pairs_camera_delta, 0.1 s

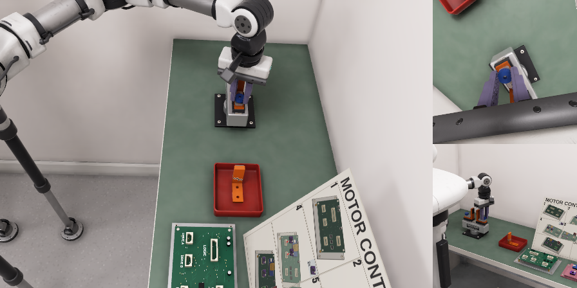R 57 -115 910, -6 60 80, -96 -26 12, 21. Base. Camera 781, 6 -60 -80

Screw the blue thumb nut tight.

position x=+0 y=-2 z=+2 rotation rx=-1.6 ry=+17.6 rz=+24.3 grip=-10 | base forward=+0 left=+0 turn_left=+0.0
